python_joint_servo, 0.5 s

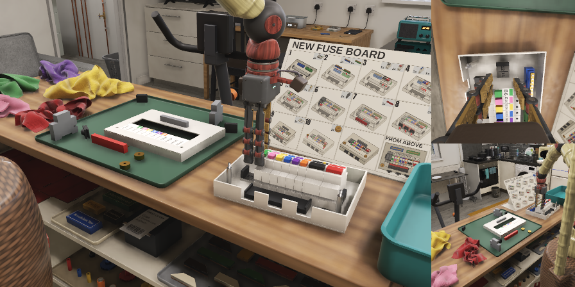R joints 21 25 25 81 0 48 -133, 625 -231 82, 0 0 -100, 93 37 0, 44. Torso joints 244. Base. Camera 24 -811 480, 58 70 -42, 77 -63 0
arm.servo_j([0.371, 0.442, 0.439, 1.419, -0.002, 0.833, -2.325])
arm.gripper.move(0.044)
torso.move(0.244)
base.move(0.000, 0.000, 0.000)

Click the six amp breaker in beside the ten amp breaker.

arm.servo_j([0.370, 0.464, 0.447, 1.409, -0.003, 0.817, -2.322])
arm.gripper.move(0.030)
